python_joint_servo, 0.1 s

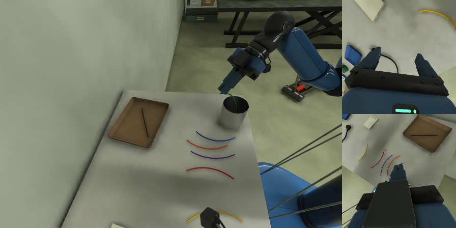R joints -2 -3 134 26 -91 -26, 487 -99 190, 56 47 -68, 64 -77 -1, 1. L joints 19 9 114 0 -105 101, 509 359 100, 30 9 -95, -82 -48 -31, 94. Torso joints 709. Camera 558 341 563, 16 -64 -75, -98 -18 -6
right.servo_j([-0.041, -0.046, 2.346, 0.462, -1.595, -0.462])
right.gripper.move(0.001)
left.servo_j([0.326, 0.162, 1.983, 0.008, -1.824, 1.762])
left.gripper.move(0.094)
torso.move(0.709)

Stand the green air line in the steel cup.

right.servo_j([-0.029, -0.127, 2.318, 0.469, -1.501, -0.519])
right.gripper.move(0.000)
left.servo_j([0.325, 0.162, 1.982, 0.008, -1.824, 1.762])
